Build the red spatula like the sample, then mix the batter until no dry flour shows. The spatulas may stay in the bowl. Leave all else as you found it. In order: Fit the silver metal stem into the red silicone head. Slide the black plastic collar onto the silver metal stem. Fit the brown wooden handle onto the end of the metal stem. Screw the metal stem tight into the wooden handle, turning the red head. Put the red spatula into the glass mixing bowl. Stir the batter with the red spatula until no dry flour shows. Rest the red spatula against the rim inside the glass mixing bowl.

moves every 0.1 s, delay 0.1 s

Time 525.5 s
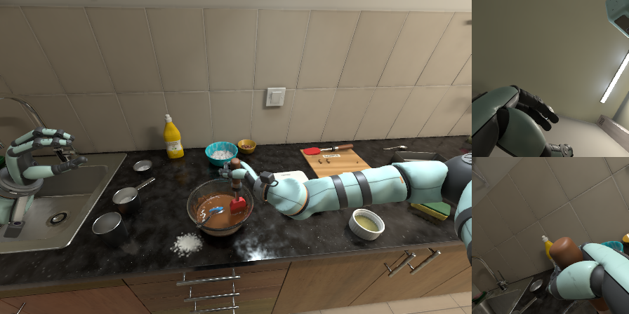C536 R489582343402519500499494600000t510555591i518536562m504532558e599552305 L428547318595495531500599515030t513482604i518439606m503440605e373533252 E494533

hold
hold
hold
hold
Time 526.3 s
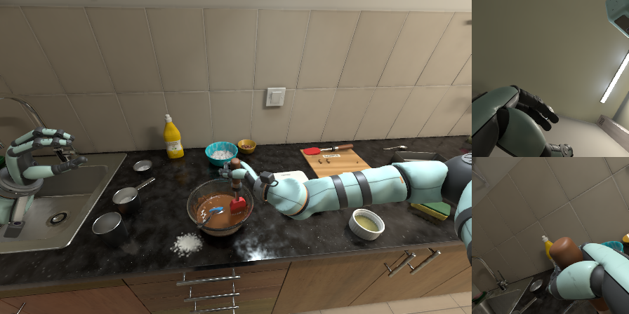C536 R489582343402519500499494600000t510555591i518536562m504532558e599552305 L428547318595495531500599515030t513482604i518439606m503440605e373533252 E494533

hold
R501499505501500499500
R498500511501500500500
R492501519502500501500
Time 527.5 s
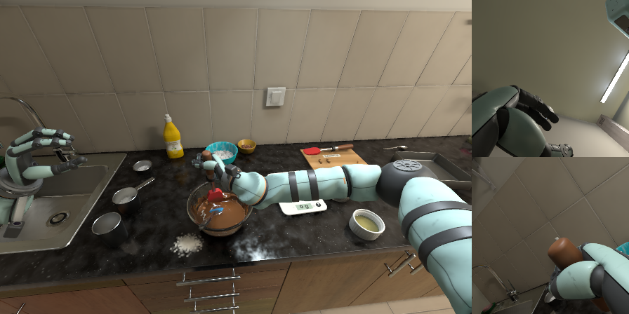C537 R468582351400509499498492600000t510555590i518536562m504532557e580561312 L428547318595495531500599514030t513482604i518439606m503440605e373533251 E494533

R506497460496500500500
R515497464496500498500
R522498468497500497500
R529500476497500496500
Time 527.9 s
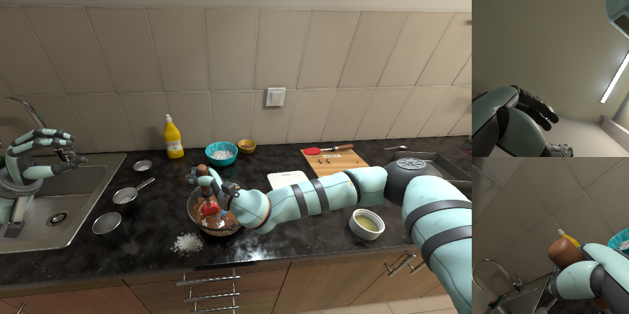C536 R470581335400510500499497600000t510555590i518536562m504532557e583560312 L429547318595495531500599515030t513482604i518439606m503440605e373533252 E494533

R534500486498500496500
R535499501500500496500
R531500516502499496500
R522500528503499496500
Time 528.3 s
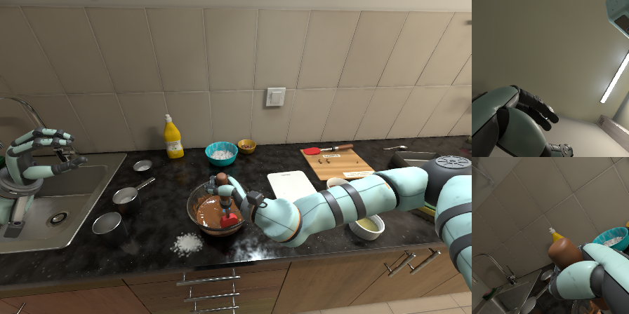C536 R483582330401515500500499600000t510555590i518536562m504532557e595555307 L428547318595495531500599515030t513482604i518439606m503440605e373533252 E494533

R512500535504500497500
R501499537504500499500
R493499537504500500500
R485499533504500501500
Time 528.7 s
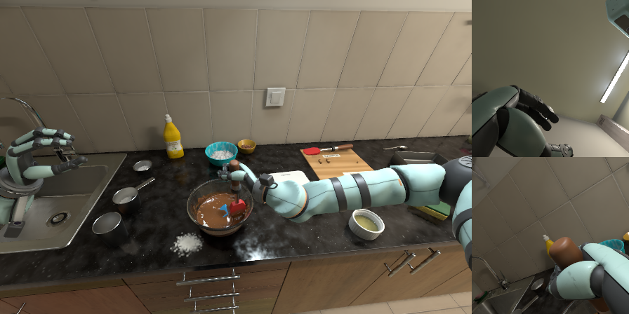C536 R488582344402517499499495600000t510555591i518536562m504532558e598554305 L428547318595495531500599515030t513482604i518439606m503440605e373533252 E494533

R477498528504500502500
R470497518503500503500
R466497505502500504500
R468496489500500504500
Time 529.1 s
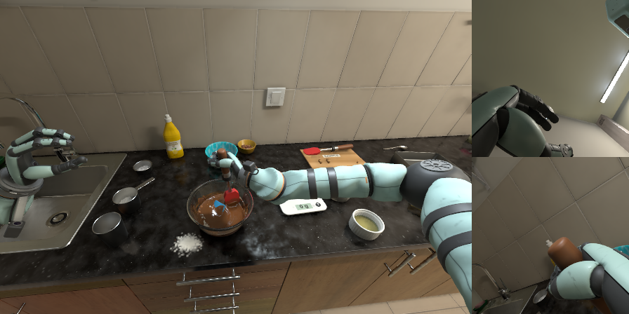C536 R478582356401514499498491600000t510555590i518537562m504531557e587560310 L428547318595495531500599515030t513482604i518439606m503440605e373533252 E494533

R474496475498501504500e482510504
R485496465497501502500e490504502
R496496461497500501500
R506497461496500500500
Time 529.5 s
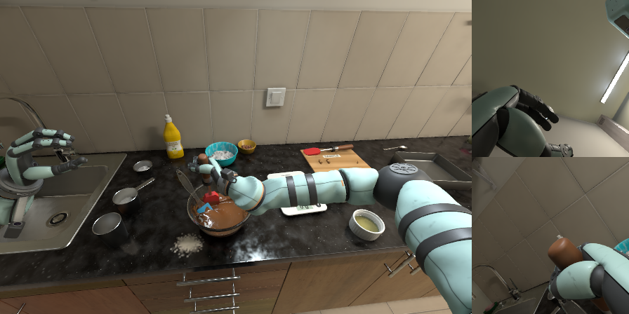C536 R467582347400509500499493600000t510555590i518537562m504532557e580563312 L428548318595495531500599515030t513482604i518439606m503440605e373533251 E494533

R514497464496500499500e511489498
R523498469497500497500e517482496
R529499474497499496500e524483492
R534499486498499496500e530485488
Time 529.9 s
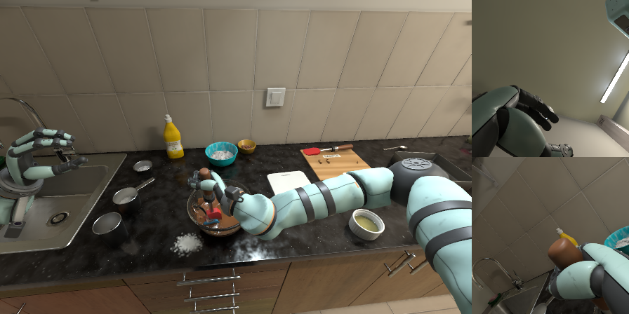C536 R472581332401510500500498600000t510555590i518537562m504532557e585559311 L428548318595495531500599515030t513482604i518439606m503440605e373533252 E494533

R536500500500500495500e531484486
R531500515502500495500e525486487
R523500528503500497500e515491491
R512500535503500498500e505497497
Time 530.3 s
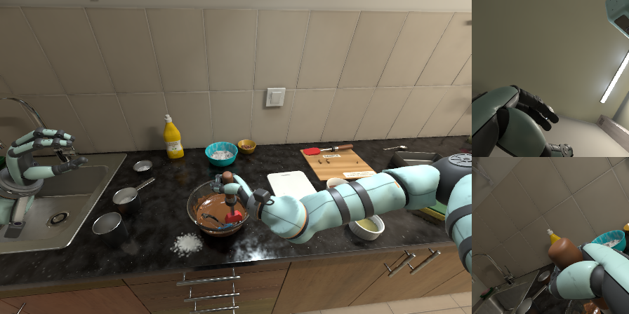C536 R486582332401517500499498600000t510555590i518537562m504532558e597553306 L428548318595495531500599515030t513482604i518439606m503440605e373533252 E494533

R503500538503500498500e496503502
R493499537504500500500e488508507
R485499534505500501500e480511511
R477499527504500502500e473514513
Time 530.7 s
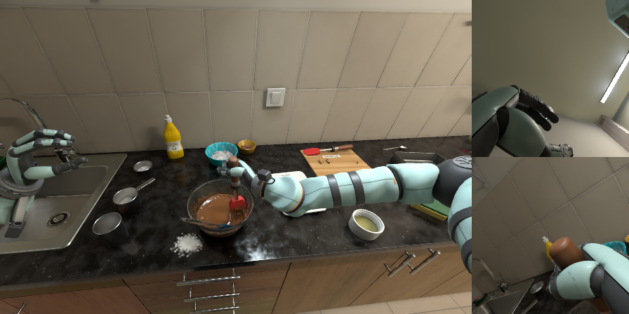C536 R487583348401517500499494600000t510555590i518537562m504531558e596555306 L428548319595495531500599515030t513482604i518439606m503440605e373533252 E494533

R471498519503500503500e469514513
R467497505502500504500
R467496491500500504500
R474495477498500503500
